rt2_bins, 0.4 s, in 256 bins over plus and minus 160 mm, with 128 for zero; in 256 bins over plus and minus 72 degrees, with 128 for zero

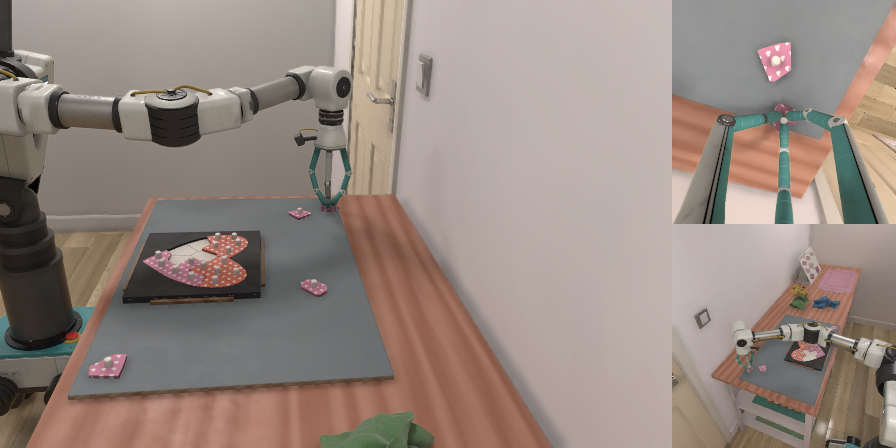R 794 -125 27, 0 0 -100, 19 98 0, 8, tips 0 -11 199, 9 5 199, -9 6 199. Base. Camera 626 -1348 535, 14 90 -42, 99 -14 4

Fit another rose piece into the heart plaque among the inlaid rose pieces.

0 125 126 144 128 128 126 255 128 131 127 124 126 126 132 126 126 128 128 128
